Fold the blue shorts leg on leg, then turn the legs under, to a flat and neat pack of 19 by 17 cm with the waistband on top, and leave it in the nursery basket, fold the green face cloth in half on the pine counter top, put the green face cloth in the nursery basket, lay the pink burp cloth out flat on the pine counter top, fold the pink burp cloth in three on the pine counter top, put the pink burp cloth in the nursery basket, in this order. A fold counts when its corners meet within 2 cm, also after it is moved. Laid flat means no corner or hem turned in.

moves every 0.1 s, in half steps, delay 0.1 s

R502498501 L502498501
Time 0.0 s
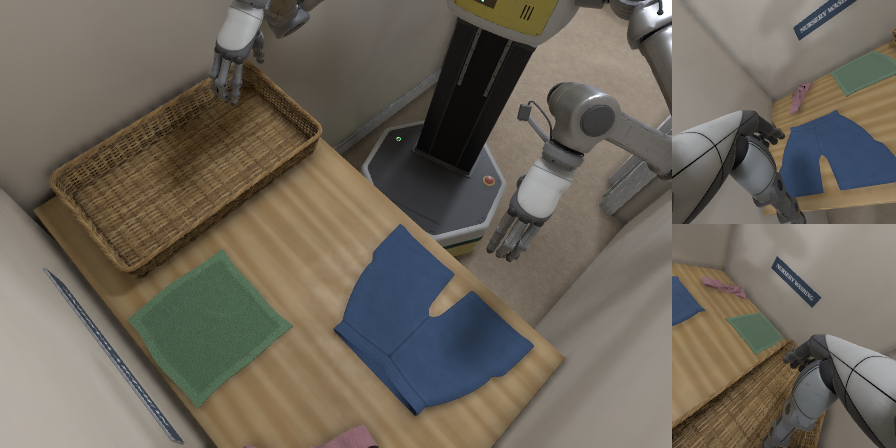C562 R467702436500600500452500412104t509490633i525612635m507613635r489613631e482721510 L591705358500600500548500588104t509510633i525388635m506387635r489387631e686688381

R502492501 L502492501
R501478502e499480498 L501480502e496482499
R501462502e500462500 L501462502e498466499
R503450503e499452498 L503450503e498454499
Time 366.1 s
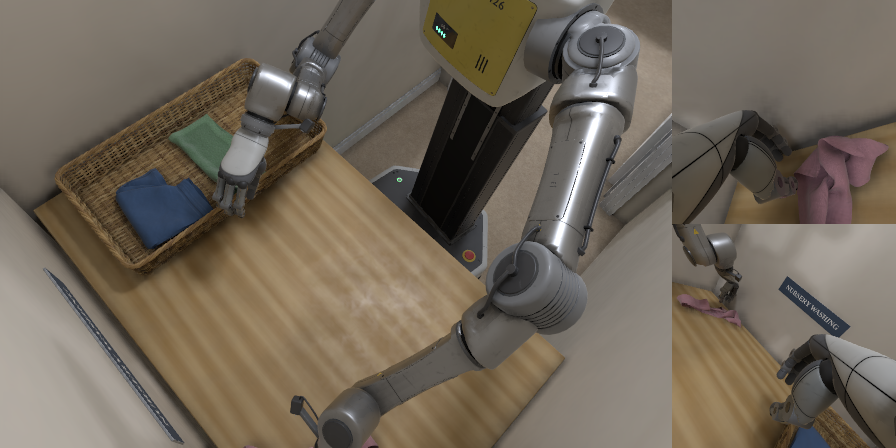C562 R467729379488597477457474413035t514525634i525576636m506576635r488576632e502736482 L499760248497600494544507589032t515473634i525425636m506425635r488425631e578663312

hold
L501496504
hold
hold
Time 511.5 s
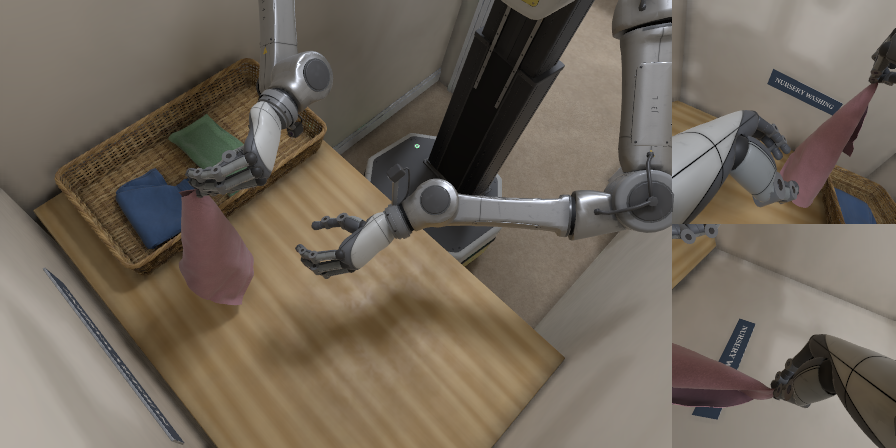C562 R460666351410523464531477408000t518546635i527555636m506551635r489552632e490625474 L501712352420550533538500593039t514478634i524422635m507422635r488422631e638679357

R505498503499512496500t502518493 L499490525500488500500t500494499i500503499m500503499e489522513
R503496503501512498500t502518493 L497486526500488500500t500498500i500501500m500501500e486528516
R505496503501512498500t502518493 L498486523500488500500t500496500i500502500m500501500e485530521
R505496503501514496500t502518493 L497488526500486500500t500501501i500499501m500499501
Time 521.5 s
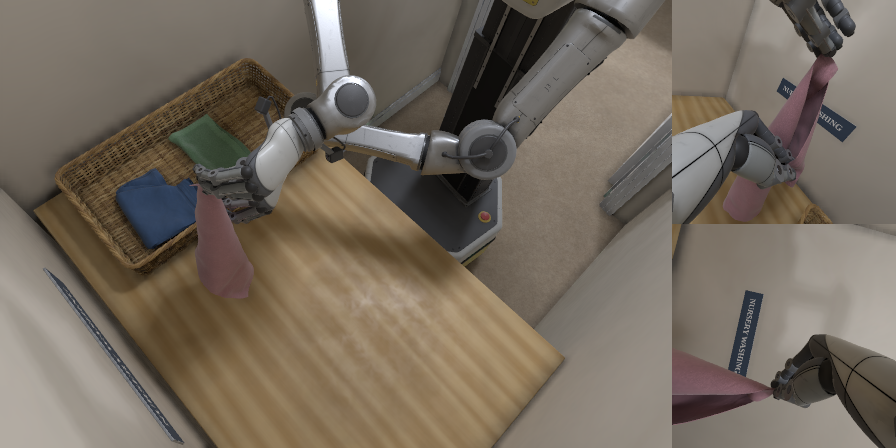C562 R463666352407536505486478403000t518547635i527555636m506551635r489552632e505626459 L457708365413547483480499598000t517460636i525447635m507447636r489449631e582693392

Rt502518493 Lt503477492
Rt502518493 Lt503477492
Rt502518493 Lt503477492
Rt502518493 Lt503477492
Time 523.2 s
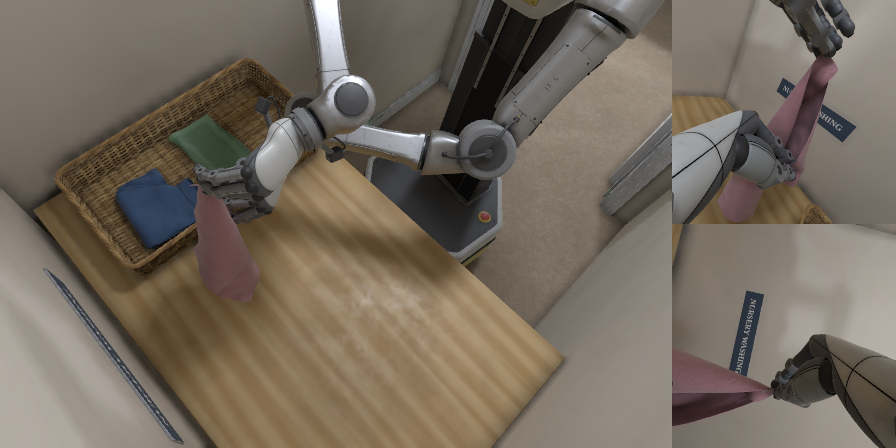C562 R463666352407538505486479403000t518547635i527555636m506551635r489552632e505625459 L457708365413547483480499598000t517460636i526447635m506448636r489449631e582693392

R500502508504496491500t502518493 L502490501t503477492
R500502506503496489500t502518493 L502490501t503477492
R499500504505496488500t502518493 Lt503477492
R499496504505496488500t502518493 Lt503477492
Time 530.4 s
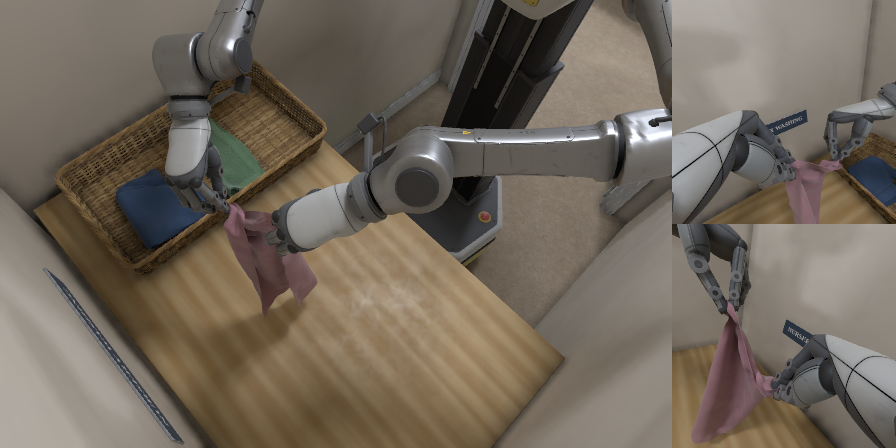C562 R463691356529593475473483405000t518545635i527554636m506550635r489552632e491637473 L490670336464589527582517555000t517460636i524446635m506448636r489449631e618617345

Rt502519493 Lt503477492
Rt502519492 Lt503477492
Rt502519492 Lt503477492
Rt502519493 Lt503477492
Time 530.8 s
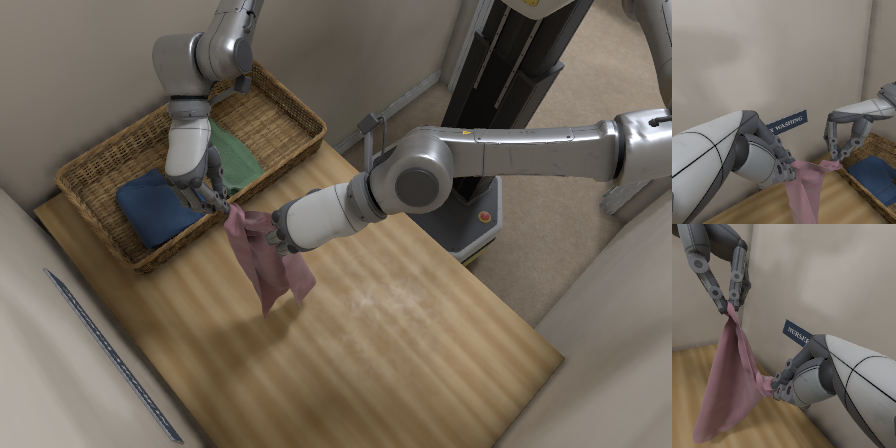C562 R463691356529593475473483405000t518546635i527554636m506550635r489552632e491637473 L490670336464589527582517555000t517460636i524446635m506448636r489449631e618617345

Rt502519493 Lt503477492
Rt502519493 Lt503477492
R506500507t501512495i497493497m500501499r500504500 Lt503477492
R507504504t499496498i499509501m501512501r500516501 Lt503477492
R511508503t497482500i499518501m501521501r500521501 Lt503477492
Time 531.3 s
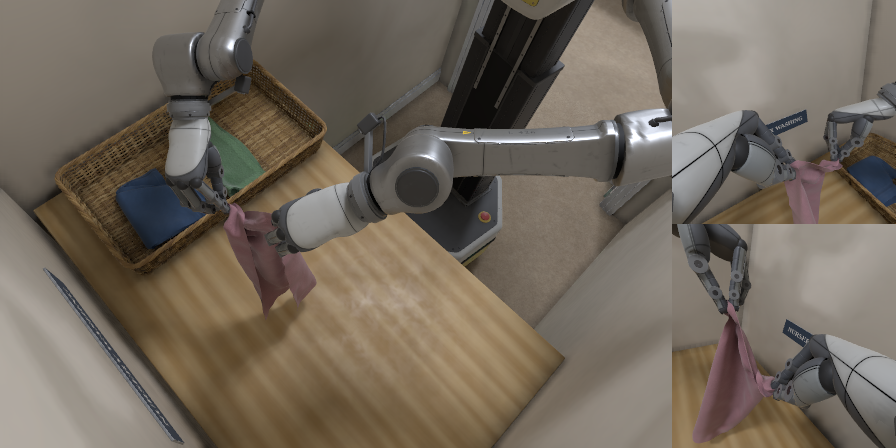C562 R463691356529593475473483405000t518546635i527555636m506551635r489553632e492637473 L490670336464589527582517555000t517460636i524446635m506448636r489449631e618617345

R511508503t496478500i499519500m500521501r500519500 Lt503477492
R509508504t497483500i499515499m500514500r500511499 Lt503477492
R509508504t499493500i499506499 L502498506t503477492
R509508504t500499500 Lt503477492
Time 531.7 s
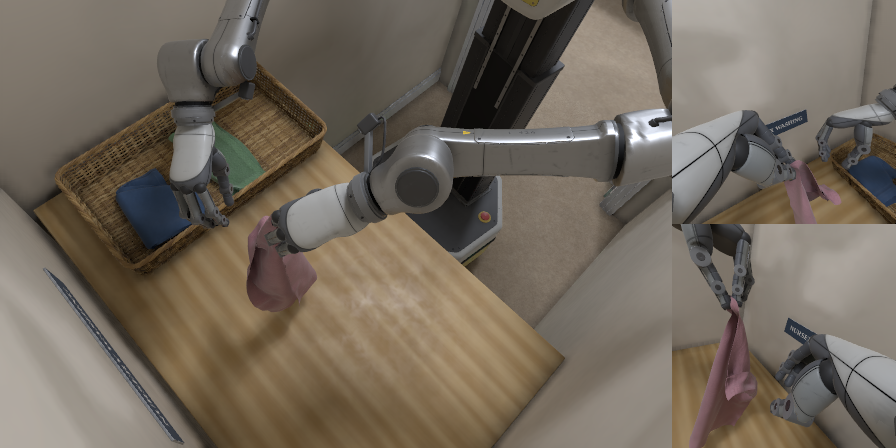C562 R464693355529593475473483405032t515526634i526575636m506574636r489575632e493639472 L490670336464589527582517555000t517460636i524446635m506448636r489449631e618617345

R509508504m500501500 Lt503477492
R507506509501504496500 Lt503477492
R504506513500506492500 Lt503477492
R500504516499508490500 Lt503477492
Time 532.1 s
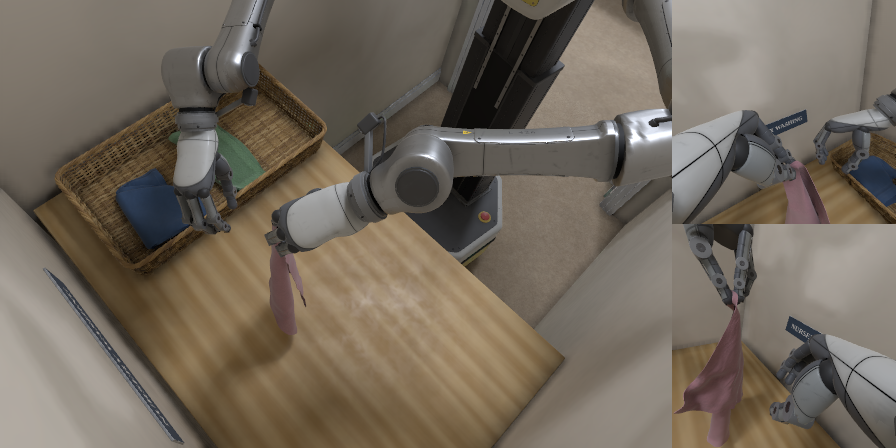C562 R465696355529592475471484406035t514525634i525576636m507576635r489577631e493640471 L490670336464589527582517555000t517460636i524446635m506448636r489449631e618617345

R499504519501510487500 Lt503477492
R498506521500510485500 Lt503477492
R498508521500512484500 Lt503477492
R500508521500514484500 Lt503477492
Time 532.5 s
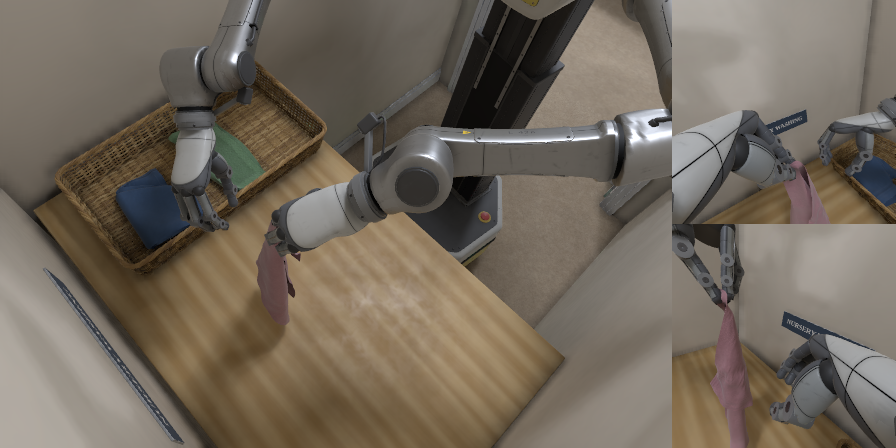C562 R464698357536589473464487408035t514525634i525576636m507576636r489577631e492642474 L490670336464589527582517555000t517460636i524446635m506448636r489449631e618617345

R501508520498514484500 Lt503477492
R501506518496516485500 Lt503477492
R505508517496516485500e490506515 Lt503477492
R506508515494518485500e488500518 Lt503477492
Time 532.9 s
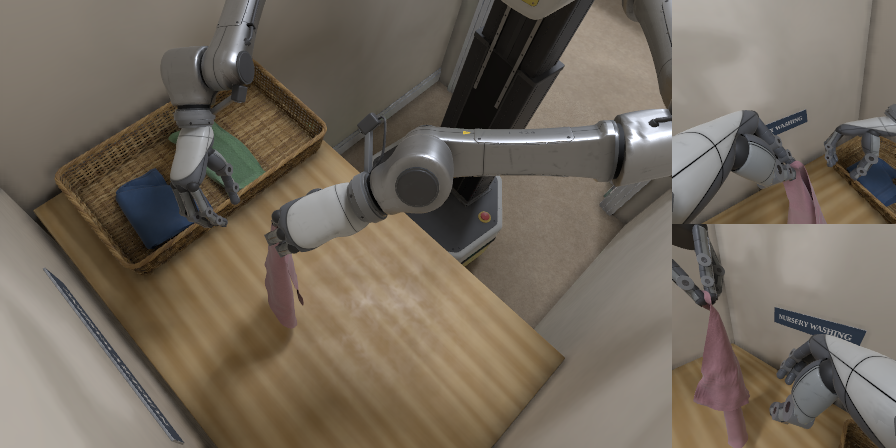C562 R464700359544584468453491412035t514525634i525576636m507576636r489577631e488644479 L490670336464589527582517555000t517460636i524446635m506448636r489449631e618617345

R508508514492520488500 Lt503477492
R508508514492520488500 Lt503477492
R508508514492520488500 L501498504t503477492
R510508514492520488500e491494513 Lt503477492
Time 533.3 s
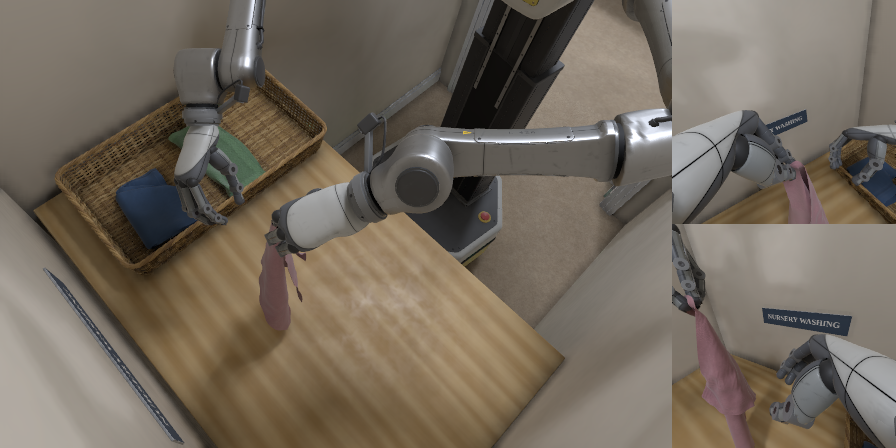C562 R464702361547578458440493420035t514525634i525576636m507576636r489577631e484641485 L490670336464589527582517555000t517460636i524446635m506448636r489449631e618617345

R510508514492520488500e492524523 Lt503477492
R518510514492520486500 Lt503477492
R516510514490522486500 Lt503477492
R513508515490522488500 Lt503477492
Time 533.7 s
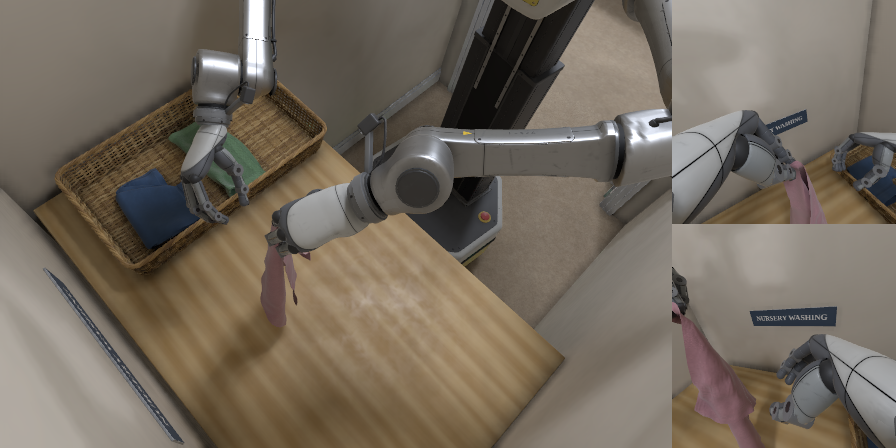C562 R466704362546572448429495430035t514525634i525576636m507576636r489577631e481646491 L490670336464589527582517555000t517460636i524446635m506448636r489449631e618617345

R510508514490520488500 Lt503477492
R509508510490520488500 Lt503477492
R508508508491520490500 Lt503477492
R508506508493518491500 Lt503477492
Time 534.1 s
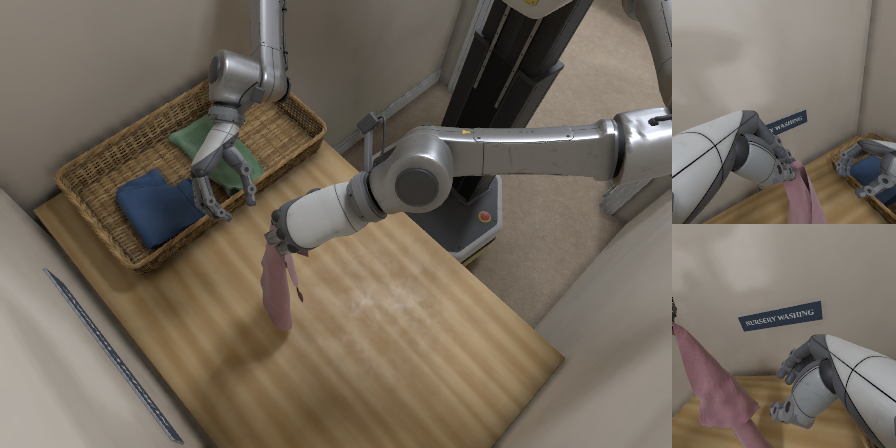C562 R468705364543564437419497441035t514525634i525576636m507576636r489577631e484665498 L490670336464589527582517555000t517460636i524446635m506448636r489449631e618617345

R507504510493516491500 Lt503477492
R505504509494514493500 Lt503477492
R507504509494512493500 Lt503477492
R505500505495508495500 Lt503477492
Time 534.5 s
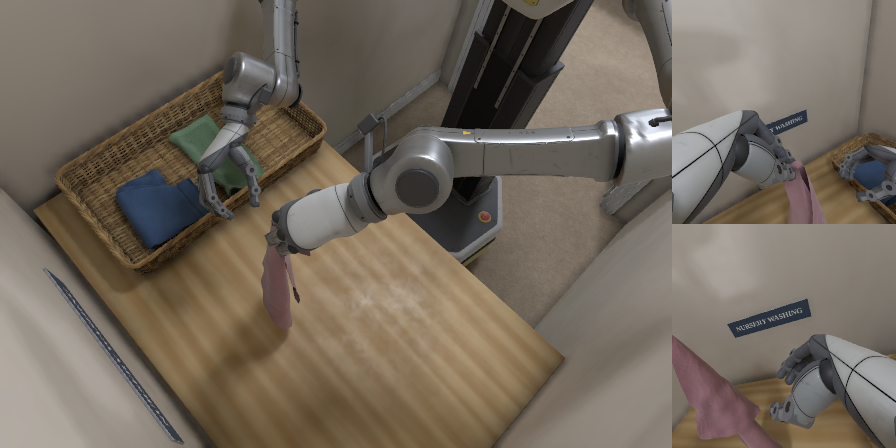C562 R469707365539559430413500451035t514525634i525576636m507576636r489577631e489676501 L490670336464589527582517555000t517460636i524446635m506448636r489449631e618617345

R501500504498504499500 Lt503477492
R501498504 Lt503477492
R501498504 Lt503477492
Lt503477492
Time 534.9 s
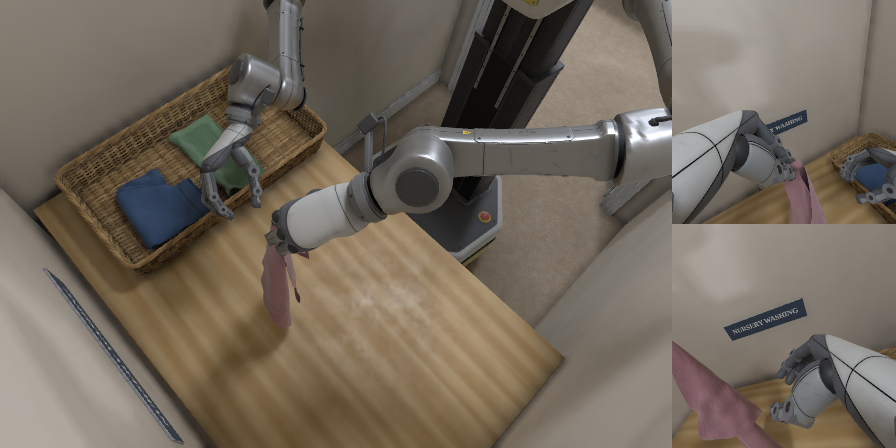C562 R469707365537557427411500455035t514525634i525576636m507576636r489577631e491679501 L490670336464589527582517555000t517460636i524446635m506448636r489449631e618617345

Lt503477492
R501498502 Lt503477492
R500498500 Lt503477492
R500498500 Lt503477492
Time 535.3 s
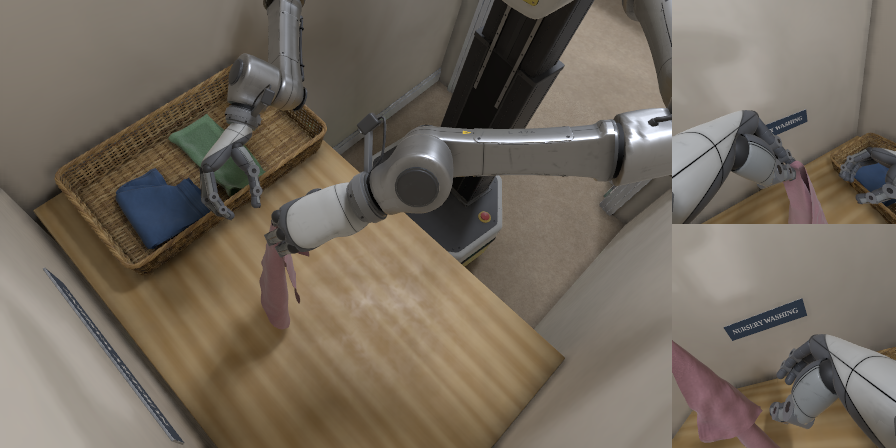C562 R469707365537557427411500455035t514525634i525576636m507576636r489577631e491679501 L490670336464589527582517555000t517460636i524446635m506448636r489449631e618617345

Lt503477492
Lt503477492
Lt503477492
Lt503477492
Lt503477492
Lt503477492
Lt503477492
R503498503500502500500 L501498504502496499500t503477492
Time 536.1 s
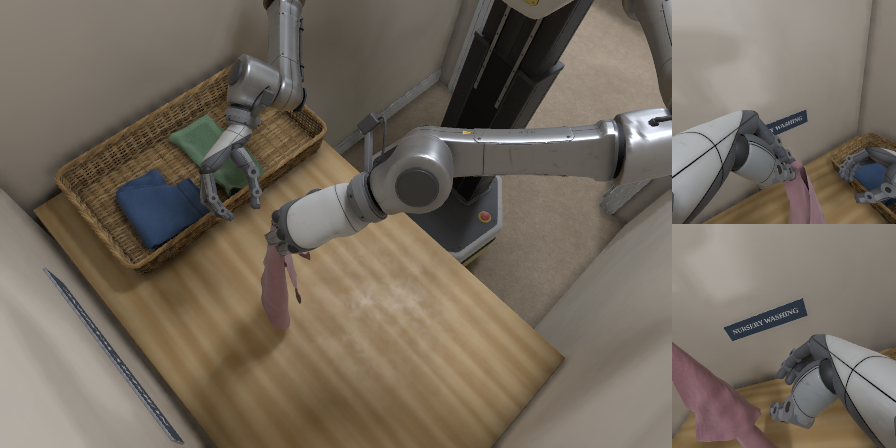C562 R469707364537557427411500455035t514525634i525576636m507576636r489577631e491679500 L490670336464589527582517555000t517460636i524446635m506448636r489449631e618617345

R504498505500504500500 L502496506504490499500t503477492
R506496507500506500500 L500496506506484498500t503477492
R507496509500506500500 L499496504506482498500t503477492
R508496508498506501500 L500496506506480498500t503477492
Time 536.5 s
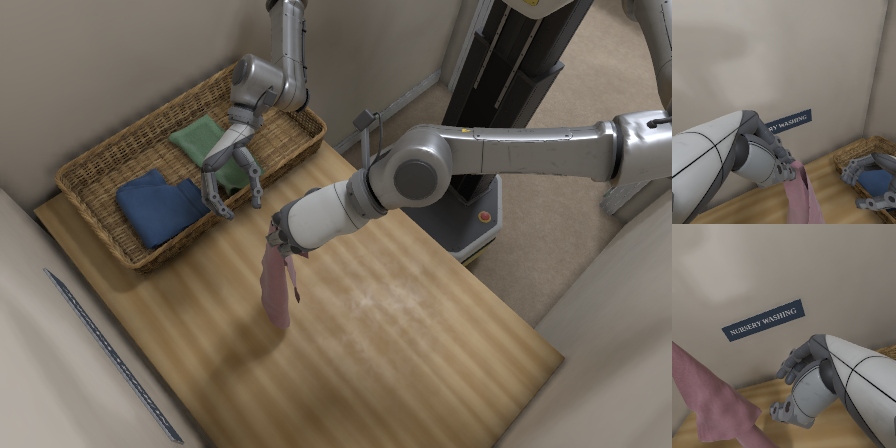C562 R469707365535558426409500458035t514525634i525576636m507576636r489577631e492681501 L490670336462589527577514562000t517460636i524446635m506448636r489449631e618618345

R507496509498508501500 L500496506506478498500t503477492
R507498510498508499500 L499496504508476498500t503477492
R509498510498508499500 L497496505508476498500t503477492
R511496509500508500500 L498496507510476497500t503477492e478504504
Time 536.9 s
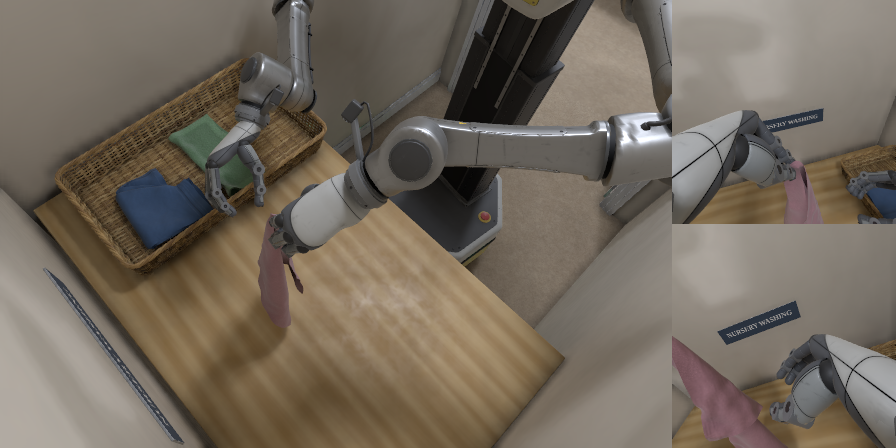C562 R470707366531557424407500463035t514525634i525576636m507576636r489577631e494685502 L489669336459588525566509575000t517460636i524446635m506448636r489449631e617620345

R508496508500508500500 L498494507510474497500t503477492
R508496508498510501500e510510497 L499494504510472497500t503477492
R509498510498510501500e512512499 L499494504508472498500t503477492
R510498512498510501500 L500496506510472497500t503477492
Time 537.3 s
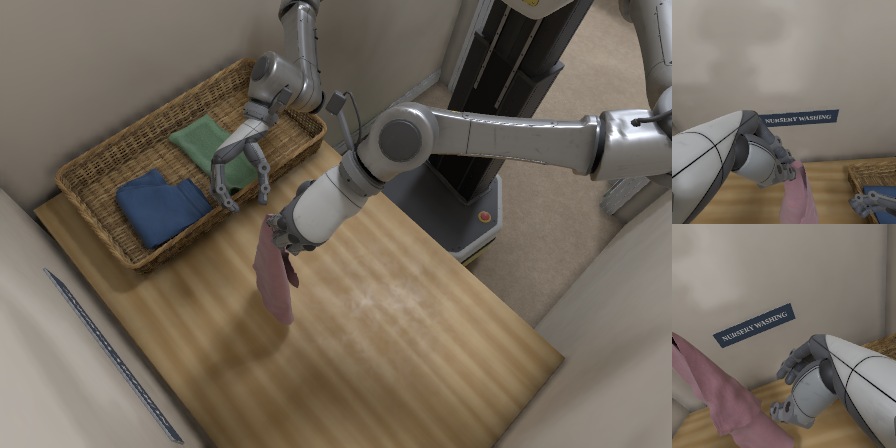C562 R472706367526556421405500469035t514525634i525576636m507576636r489577631e497688502 L489669337456587523550502587000t517460636i524446635m506448636r489449631e615620346

R509496510498510499500 L498496507510470497500t503477492
R511496509498510499500 L498496507510470497500t503477492
R511496509500510500500 L497494505510470497500t503477492e467494509
R509496510500510500500 L497496505512470497500t503477492
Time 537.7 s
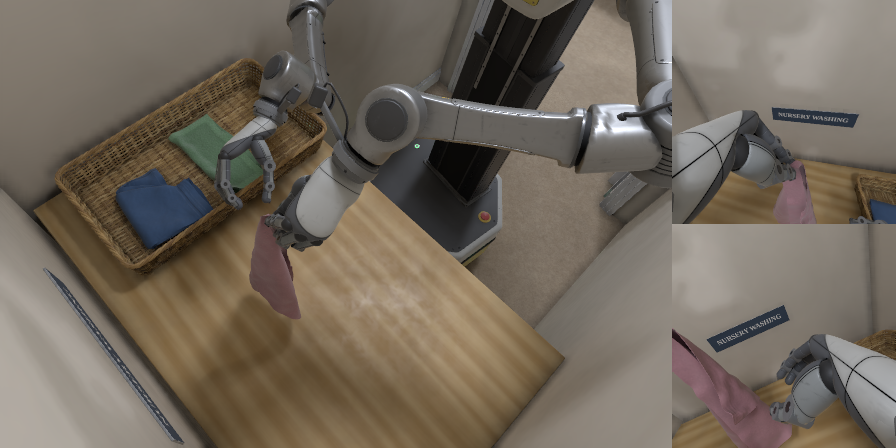C562 R474706369520555419403500476035t514525634i525576636m507576636r489577631e500692503 L488668337452586520530495595000t517460636i524446635m506448636r489449631e611621346

R509496510498510501500 L499494504512470497500t503477492
R511498509498510501500 L500494506509470495500t503477492
R511496509498510501500 L498494507509470495500t503477492
R509496510498510499500 L498496507510470497500t503477492
